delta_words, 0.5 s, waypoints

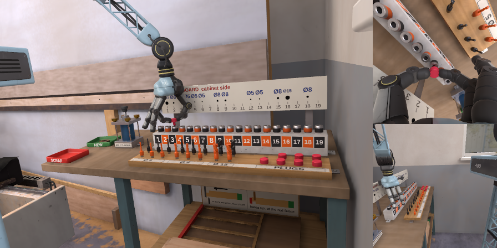R -71 199 1036, 3 100 1, -92 3 -39, 17, tips 0 -22 157, 30 95 176, 0 18 160, -30 108 170. Base. Camera 311, -2 20 98, 99 10 0

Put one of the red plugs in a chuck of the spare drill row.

R right 1 down 12 tipleft 1 close 15t500514494i500500500m500475484r500500500 B500500500
